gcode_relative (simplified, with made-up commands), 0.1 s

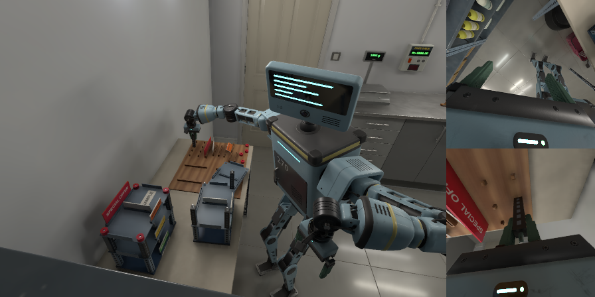R 358 -791 90, -10 -19 -98, 87 -49 0, 21. L 286 392 317, 0 0 -100, 0 -100 0, 110. Base. Camera 694 672 1032, -30 -76 -58, -93 37 0

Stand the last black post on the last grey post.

T1 G91 G1 X0.0 Y0.3 Z0.5 A0.0 B0.1 C-0.5 S0.3
